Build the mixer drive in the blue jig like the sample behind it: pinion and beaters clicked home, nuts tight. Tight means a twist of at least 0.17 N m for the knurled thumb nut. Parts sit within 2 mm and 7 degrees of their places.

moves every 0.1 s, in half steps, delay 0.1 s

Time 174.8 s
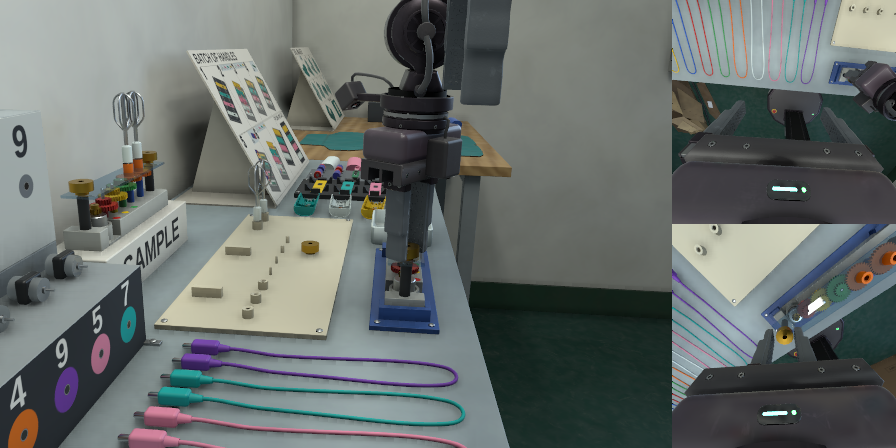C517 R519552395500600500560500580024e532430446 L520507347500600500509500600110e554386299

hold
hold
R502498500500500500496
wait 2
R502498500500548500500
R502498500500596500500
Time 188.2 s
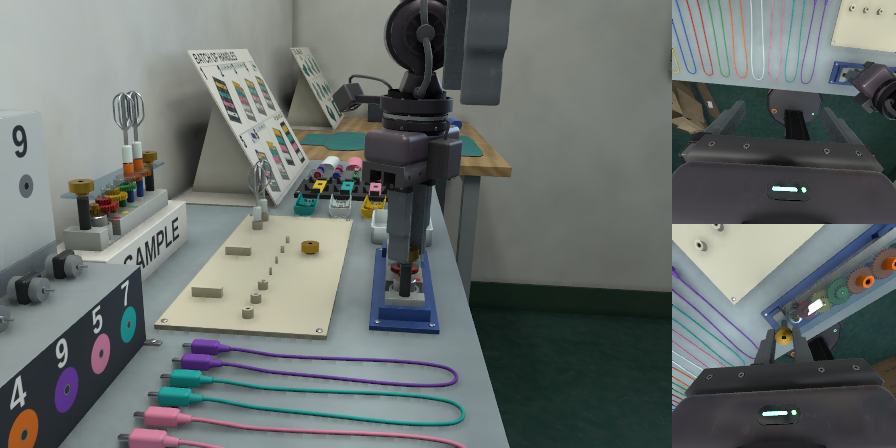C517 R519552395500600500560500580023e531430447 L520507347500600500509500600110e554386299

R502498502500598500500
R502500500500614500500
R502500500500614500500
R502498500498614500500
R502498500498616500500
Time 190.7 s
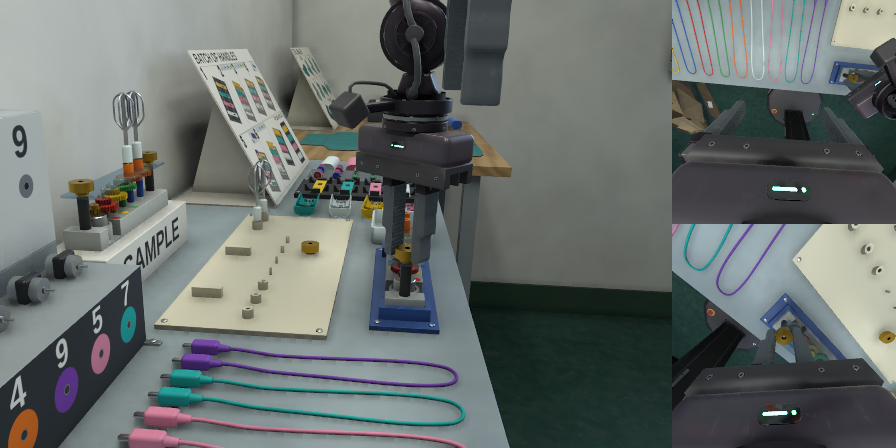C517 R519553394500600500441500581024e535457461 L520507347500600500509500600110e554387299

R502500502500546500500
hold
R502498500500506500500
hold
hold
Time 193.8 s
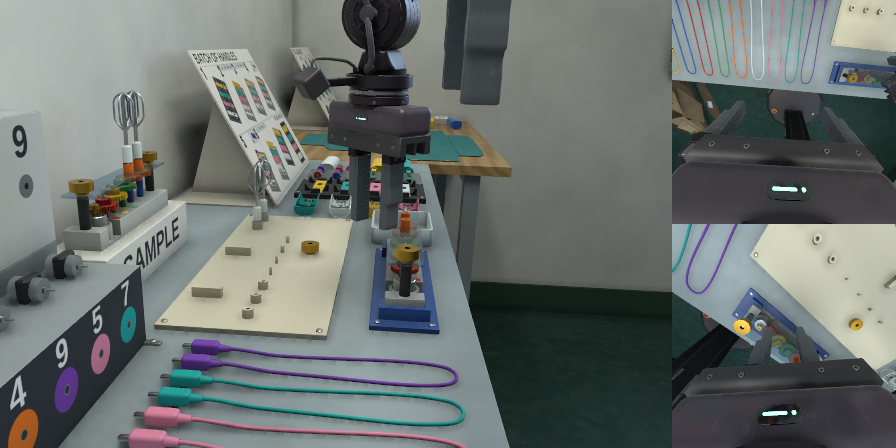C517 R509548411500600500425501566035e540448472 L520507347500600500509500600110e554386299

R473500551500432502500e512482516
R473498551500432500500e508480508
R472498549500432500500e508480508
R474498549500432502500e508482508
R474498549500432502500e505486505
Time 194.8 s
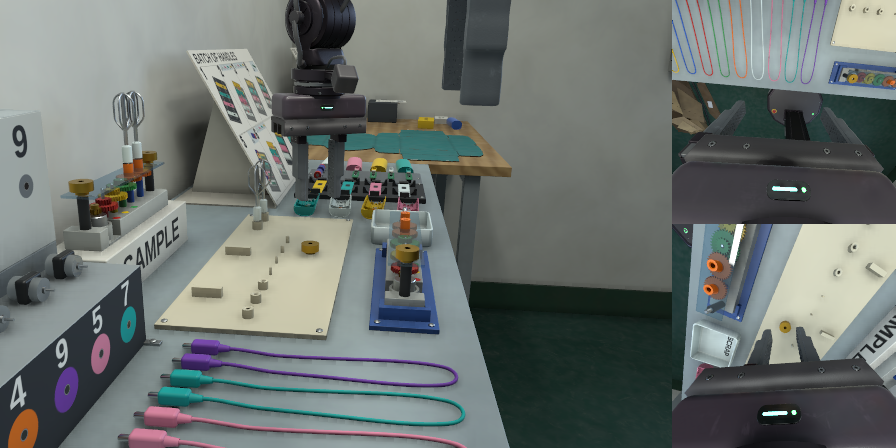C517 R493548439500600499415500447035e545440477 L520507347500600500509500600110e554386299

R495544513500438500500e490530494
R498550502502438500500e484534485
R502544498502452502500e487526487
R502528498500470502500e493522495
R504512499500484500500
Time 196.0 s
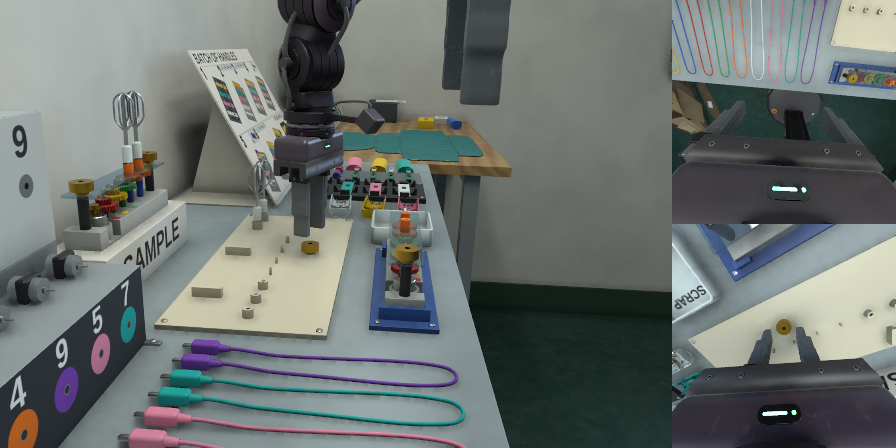C517 R492561441500600500457500410035e543448475 L520507347500600500509500600110e554386299

R504530499
R504530499
R502522498
R502510498
hold
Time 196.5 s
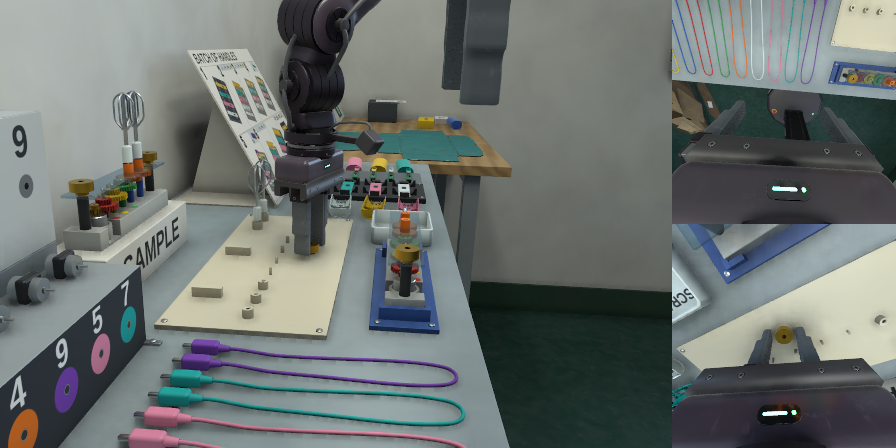C517 R492568441500600500457500410035e542452473 L520507347500600500509500600110e554386299

hold
R502498500500500502486
hold
hold
hold
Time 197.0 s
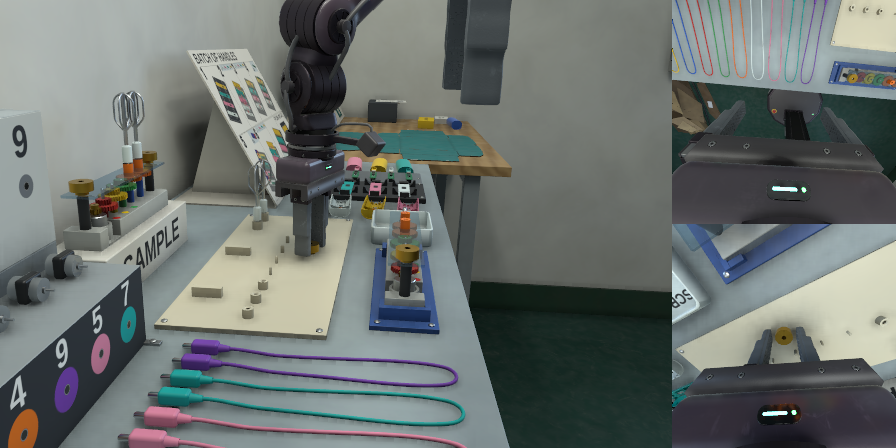C517 R492568441500600500457500410024e542452473 L520507347500600500509500600110e554386299

hold
hold
R502498500500500500496
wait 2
R508484498500488500500
R516468498500472500500e507486513
R522464497500452500500e512486518
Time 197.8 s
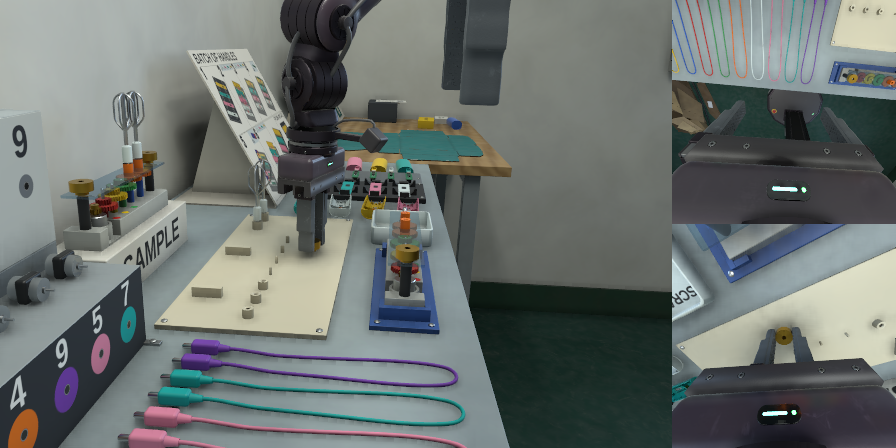C517 R493565441500600500466500406024e543450475 L520507347500600500509500600110e554386299

R528466498500436500500e513480513
R530468497500428500500e517486521
R530470497500426500500
R532470497500428500500
R530470497500428500500e519488518
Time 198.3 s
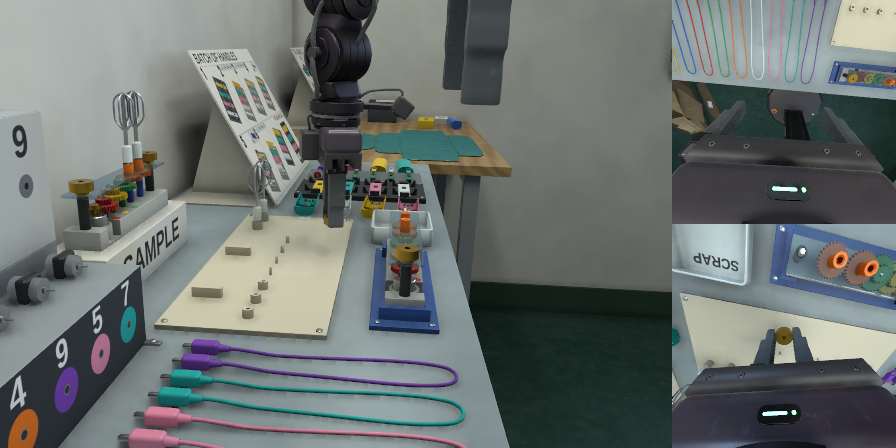C517 R501556441499600500532500405024e548444481 L520507347500600500509500600110e554386299

R532472497500428500500e518492516
R532472497500428500500
R532470497500428500500e515486511
R534472496502428500500e521498518
R532472497502428500500e521508518
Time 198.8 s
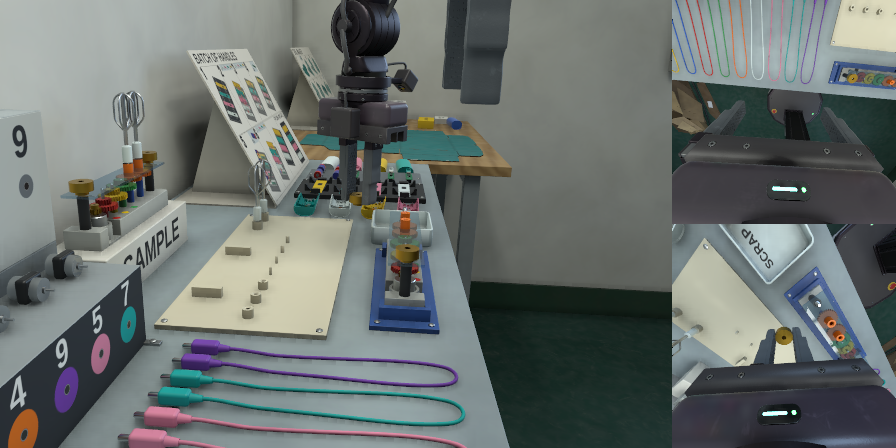C517 R510549440499600500585500448024e555441486 L520507347500600500509500600110e554386299

R532472497500428500500
R534472496500428500500
R534474496500428500500
R534476496500428500500
R534478496502430500500
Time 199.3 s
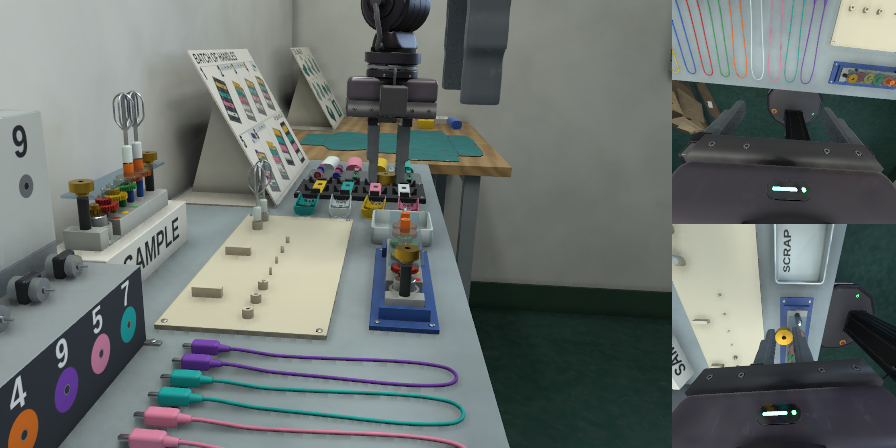C517 R518542440499600499599501515024e561439491 L520507347500600500509500600110e554386299

R530488497502444500500
R524498497500460498500
R514502497500480498500
R503500497500494500500
hold
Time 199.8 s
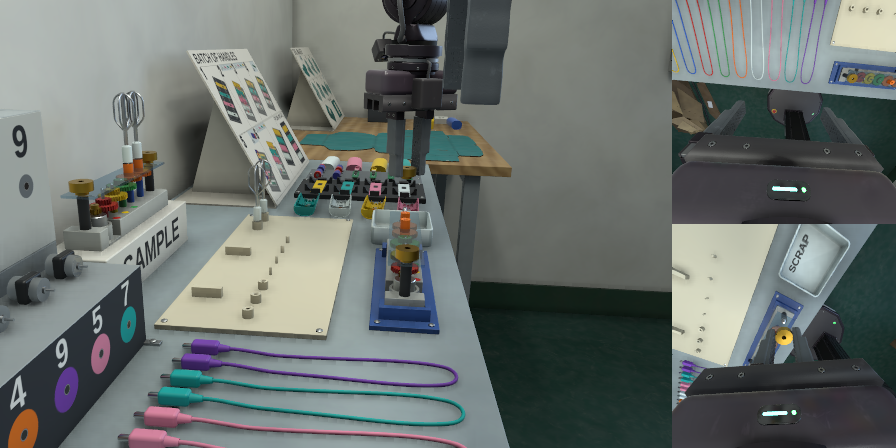C517 R523541439500600500589500545024e563438492 L520507347500600500509500600110e554386299

hold
hold
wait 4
R504512499
R504526499
R502534500
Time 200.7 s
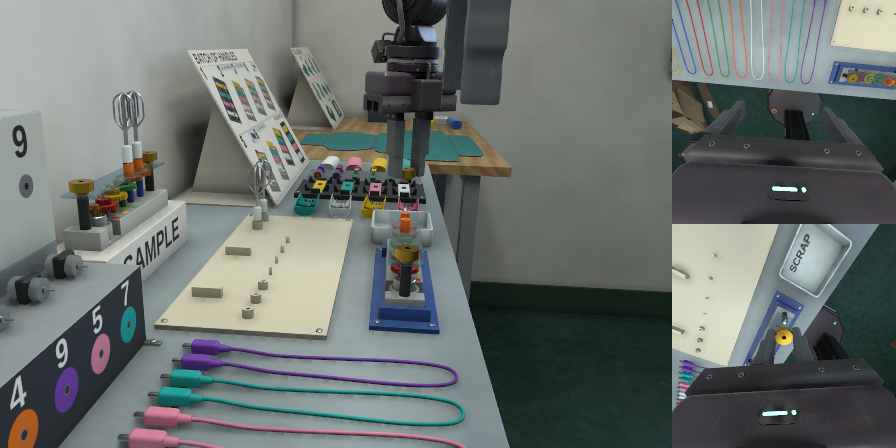C517 R523543439500600499589500545024e562440492 L520507347500600500509500600110e554386299

R502534498
R502528498e483506489
R502518500e490504494
R502512500e495512497
R504508499e498516498
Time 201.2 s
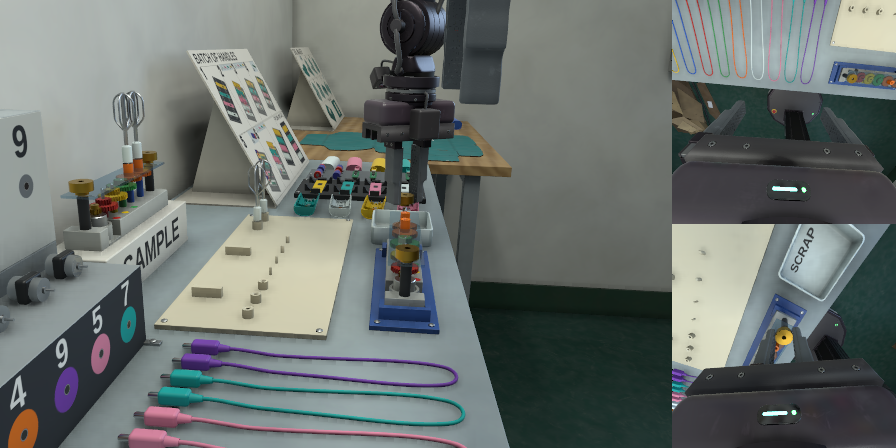C517 R523551439500600500589500545024e560442491 L520507347500600500509500600110e554386299

R502502498
hold
hold
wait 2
R502500500
R502502500500508500500
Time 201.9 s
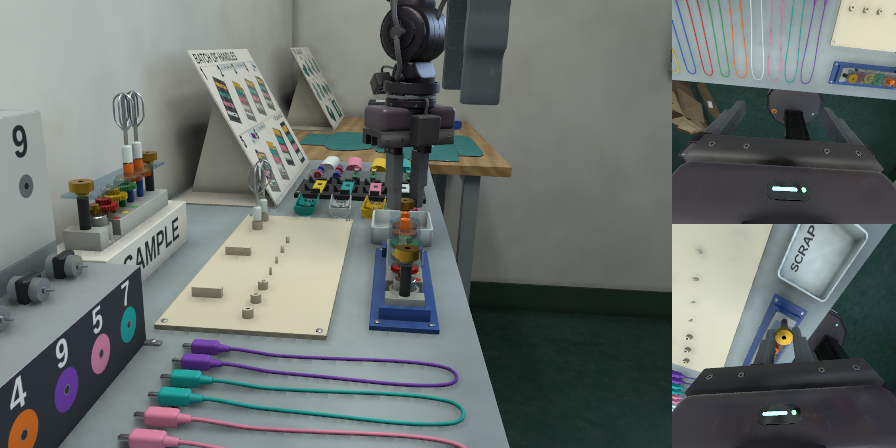C517 R523552439500600500589500545024e560443491 L520507347500600500509500600110e554386299

R502502500500548500500
R502502498500592500500
R502502498500612500500
R502502500500614500500e500512500
R502502500500614500500
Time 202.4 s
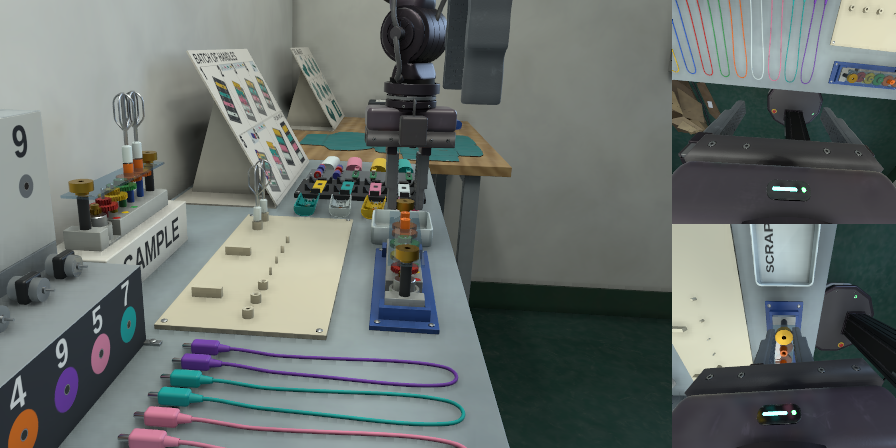C517 R523552439500600500598500479024e561446492 L520507347500600500509500600110e554386299

R500502500500616500500
R500502500500616500500
R500502500500616500500e500512500
R502502500500616500500
R502502500500616500500
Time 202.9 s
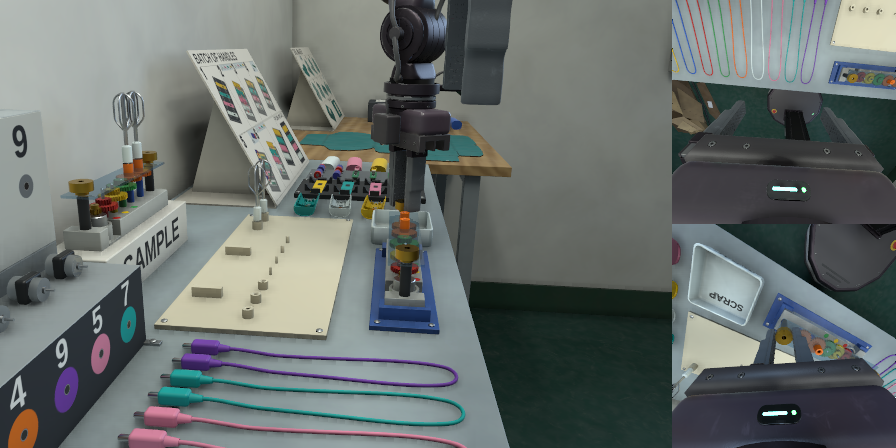C517 R523552439500600500526500404024e563450493 L520507347500600500509500600110e553386299

R502502500500614500500
R502502502500614500500e500506500
R502502502500616500500
R502502502500616500500
R502502502500614500500
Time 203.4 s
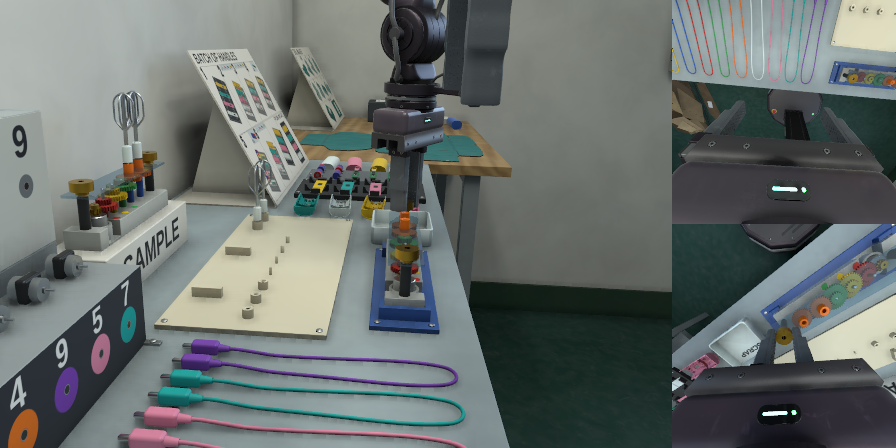C517 R523552439500600500427500432024e564453493 L520507347500600500509500600110e554386299

R502502502500614500500
R502502502500616500500e500506500
R504502501500616500500
R504502501500616500500
R504502501500614500500
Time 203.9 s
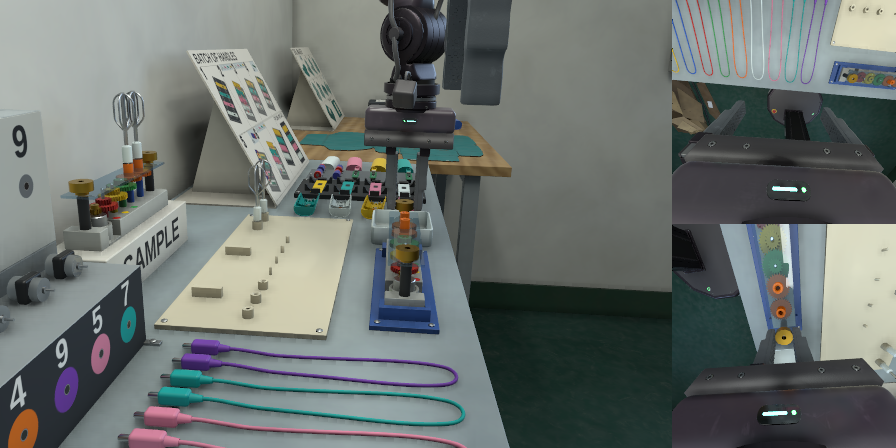C517 R523552439499600500406500534024e565456494 L520507347500600500509500600110e554386299

R504502501500614500500
R504502501500616498500e500506500
R504502499500616498500
R504502499500606500510
R504500499500566500505
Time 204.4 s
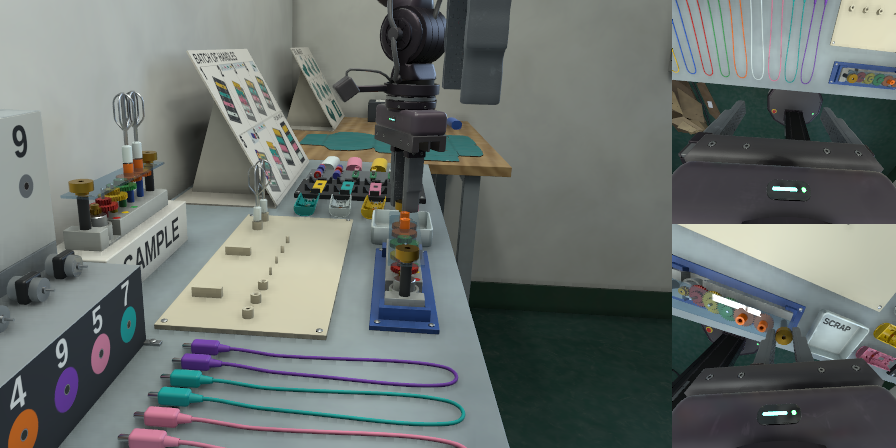C517 R523552439500600500486500599024e566458494 L520507347500600500509500600110e554386299

R504500499500516500500
R502498500500456500500
R502498502500408500500e496488499
R502498500500390500500
R502498498500386500500
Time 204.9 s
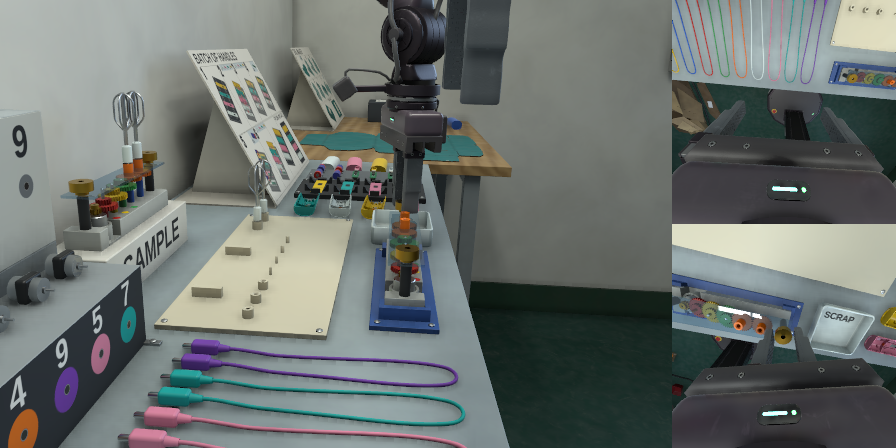C517 R523552440500600500459500591029e566457494 L520507347500600500509500600110e554386299

R502498498500386500500
R502498500500386500500e491488496
R502498500500386502500
R502498498500386502500
R502498500502386500500
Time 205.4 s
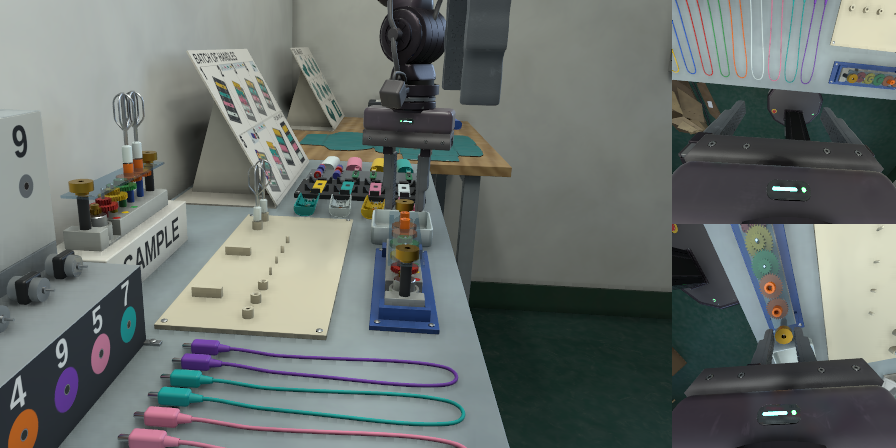C517 R523552440500600499400500506029e565455494 L520507347500600500509500600110e554386299

R502498498500386500500e491488496
R502500498500386502500
R502498498500388502500
R504498499500386500500
R502498498500386500500e491486496
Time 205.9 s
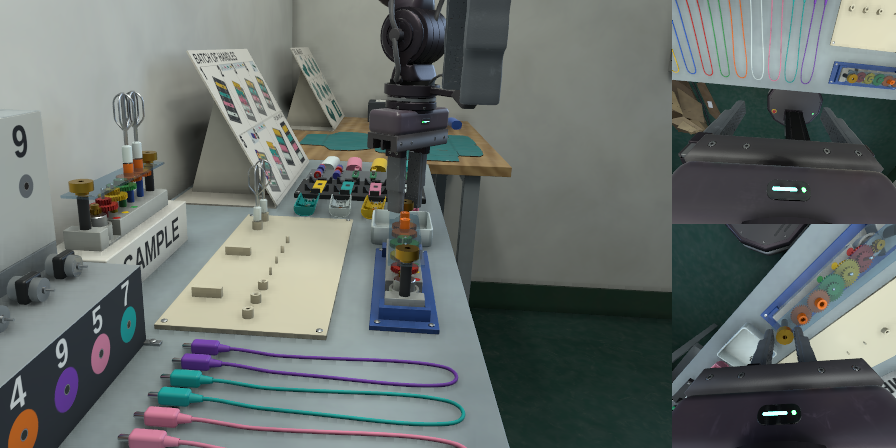C517 R523552440500600500448500414029e564452493 L520507347500600500509500600110e554386299

R502498498500386500500
R502498498500386502500
R502498500500388502500e493486497
R502498500500386500500
R502498498500386500500
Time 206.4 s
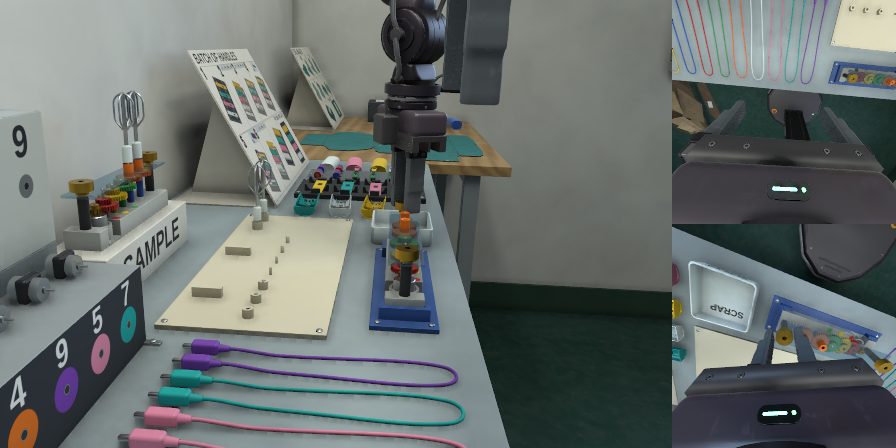C517 R523552440500600500552500415029e562448492 L520507347500600500509500600110e554386299

R502500500500386500500
R502500500500386500500e493486495
R502498498500386502500
R502498498500386502500
R502498500500394500492e490482492
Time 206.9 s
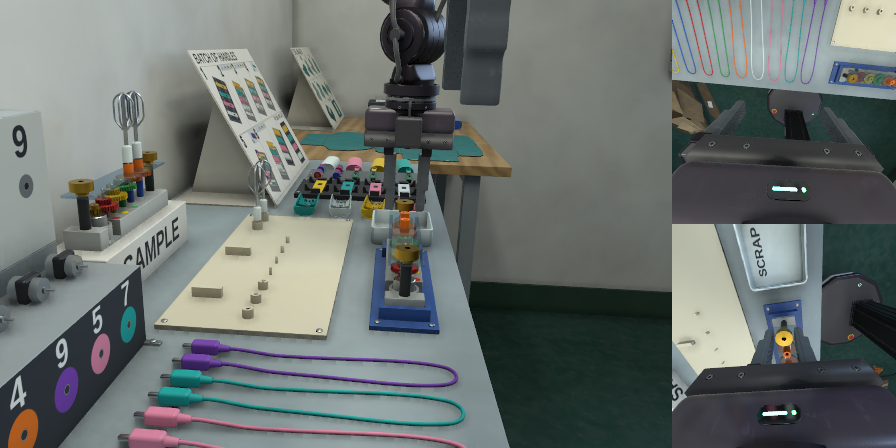C517 R523552440500600500600500507029e561445492 L520507347500600500509500600110e554386299

R502498500500436500500
R502498498500478500500
hold
hold
hold
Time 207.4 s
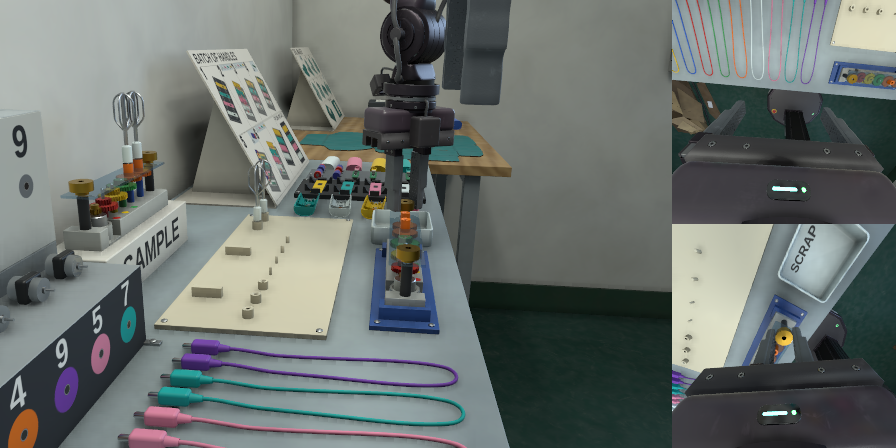C517 R523552440500600499589500546024e560443491 L520507347500600500509500600110e554386299

R502498500502500500496
hold
hold
R502498500500550500500
R502498498500598500500
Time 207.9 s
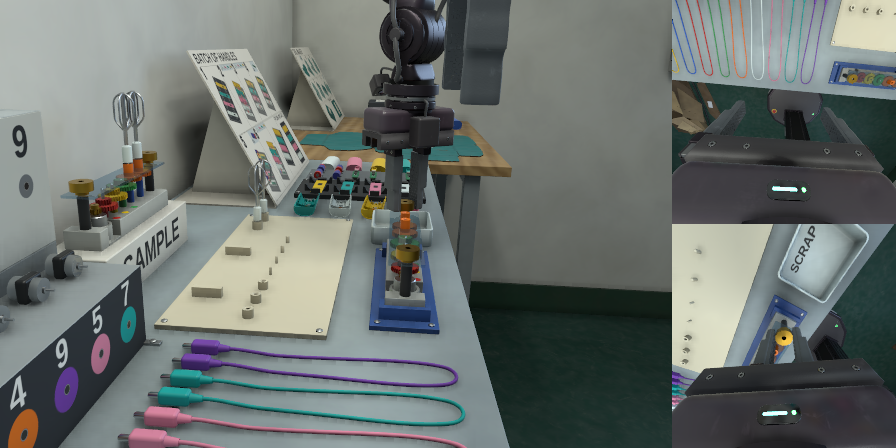C517 R523552440500600500595500531024e561444491 L520507347500600500509500600110e554386299

R502498498500612500500
R502498498500612500500
R502498500500614500500e500510500
R502498500500614500500
R502498498500614500500
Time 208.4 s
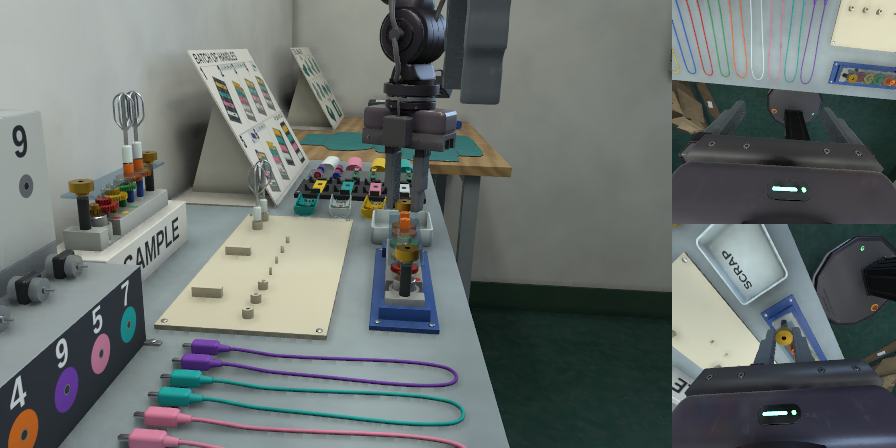C517 R523552440500600499572500431024e562448492 L520507347500600500509500600110e554386299

R502498498500614500500
R502498500500614500500
R502498500500614500500e500506500
R502498500500614500500
R502498500500614500500
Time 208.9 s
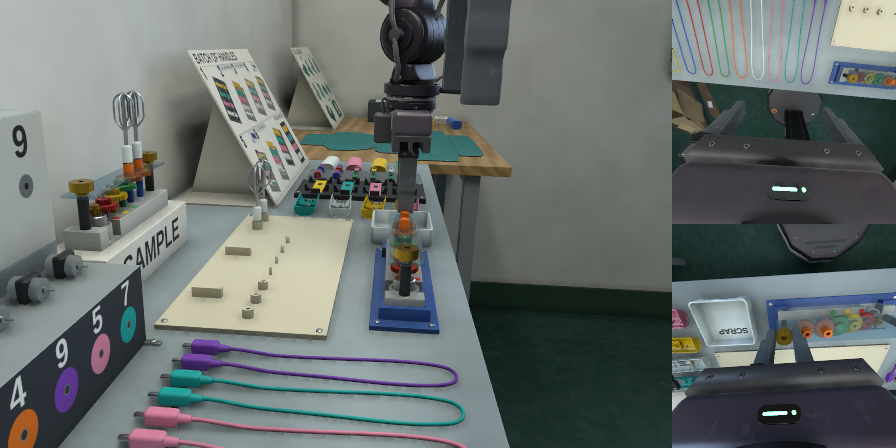C517 R523552439500600500472500404024e563451493 L520507347500600500509500600110e554386299

R502498500500614500500
R502498500500614500500
R502498502500614500500e500508498
R502498502500614500500
R502498502500614500500
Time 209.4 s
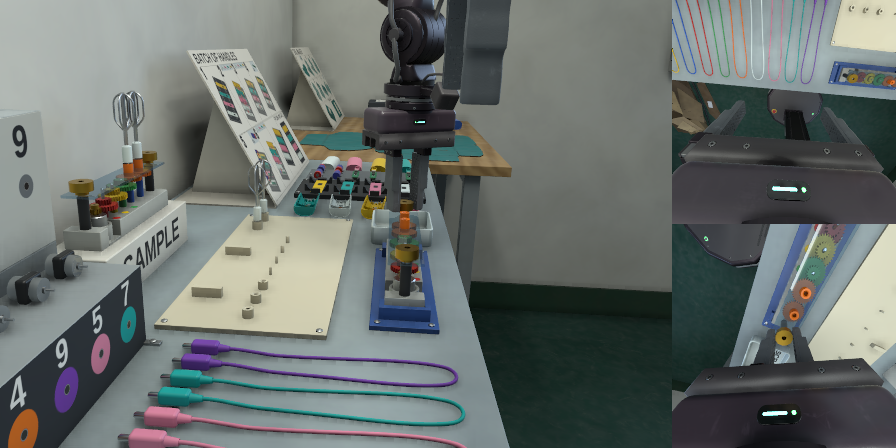C517 R523552439500600500402500480024e565455493 L520507347500600500509500600110e554386299

R502498502500614500500e500508498
R502498502500614500500
R502498502500614500500
R504498501500614500500e502506502
R504498501500614498500
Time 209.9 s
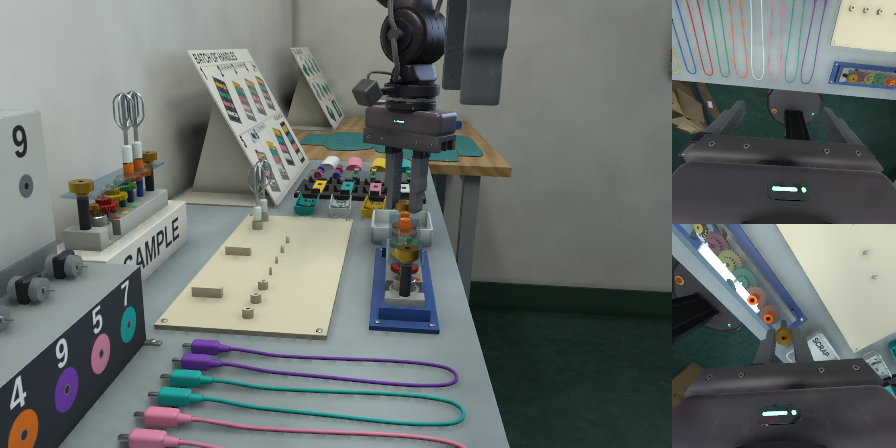C517 R523552439499600500437500578024e566457494 L520507347500600500509500600110e554386299

R504498501500614498500
R504498501500606500510
R504498501500566500505
hold
hold
